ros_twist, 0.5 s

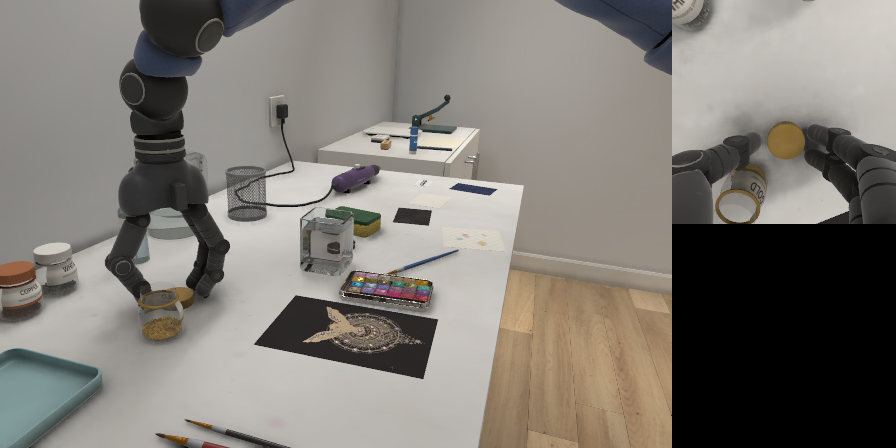R 452 -972 25, 0 0 -100, -89 45 0, 51, tips 0 -38 176, 15 36 178, -15 36 178. Camera 949 -542 338, -88 -34 -33, -37 93 2

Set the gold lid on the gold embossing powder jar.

twist: {linear: {x: -0.001, y: 0.002, z: -0.012}, angular: {x: 0.00, y: 0.00, z: 0.00}}
gripper: {position: 0.052}
thumb: {thumb_x: 0.000, thumb_y: 0.000, thumb_z: 0.000}
index: {index_x: 0.000, index_y: 0.000, index_z: 0.000}
middle: {middle_x: 0.000, middle_y: 0.000, middle_z: 0.000}
